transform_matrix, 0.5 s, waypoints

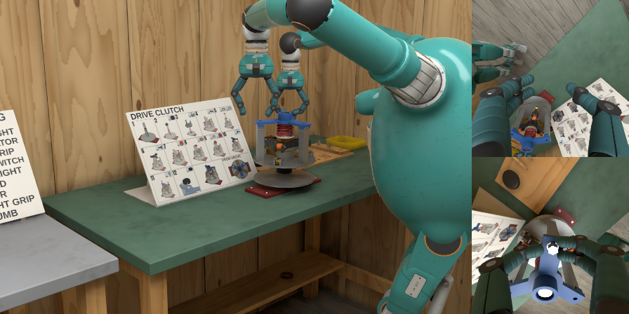R 453 -171 225, 0 -1 -100, -95 -30 1, 18, tips 0 -18 130, 12 17 130, -12 17 131. L 408 239 316, 1 0 -100, 95 33 1, 50, tips 0 34 145, 12 -33 147, -12 -33 146. Base. Camera -167 1655 604, 39 -88 -26, -91 -41 -1
right matrix: 0.302 -0.953 -0.005 0.453 -0.953 -0.302 -0.009 -0.171 0.007 0.007 -1.000 0.225; gripper: 0.018; thumb: 0.000 -0.018 0.130; index: 0.012 0.017 0.130; middle: -0.012 0.017 0.131
left matrix: -0.327 0.945 0.007 0.408 0.945 0.327 -0.003 0.239 -0.005 0.006 -1.000 0.316; gripper: 0.050; thumb: 0.000 0.034 0.145; index: 0.012 -0.033 0.147; middle: -0.012 -0.033 0.146
base: 0.000 0.000 0.000

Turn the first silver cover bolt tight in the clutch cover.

right matrix: 0.300 -0.954 -0.005 0.453 -0.954 -0.300 -0.009 -0.171 0.007 0.007 -1.000 0.224; gripper: 0.000; thumb: 0.000 -0.008 0.126; index: 0.012 0.007 0.128; middle: -0.012 0.007 0.128
left matrix: -0.326 0.945 0.007 0.408 0.945 0.326 -0.002 0.239 -0.005 0.006 -1.000 0.316
